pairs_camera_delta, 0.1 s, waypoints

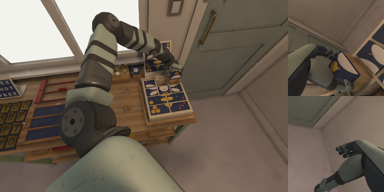R 519 246 265, 0 52 85, 73 -58 36, 81, tips 13 -10 103, 18 89 104, 3 90 105, -11 90 102. L 192 -134 756, 4 47 88, -99 16 -4, 64, tips 13 -2 105, 20 -79 106, 5 -79 105, -8 -36 47. Base. Head 47 58. Camera 714, 0 -52 -85

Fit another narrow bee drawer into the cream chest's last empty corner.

R: position x=-1 y=+0 z=+0 rotation rx=+0.1 ry=+0.0 rz=+0.0 | L: position x=+3 y=+3 z=+10 rotation rx=-1.6 ry=-1.3 rz=+0.8 grip=-14 thumb thumb_x=+1 thumb_y=-34 thumb_z=-5 index index_x=-1 index_y=+17 index_z=+0 middle middle_x=+0 middle_y=+18 middle_z=-2 ring ring_x=+0 ring_y=+1 ring_z=+1 | base forward=+0 left=+0 turn_left=+0.0 | head pan=-0.8 tilt=-0.2
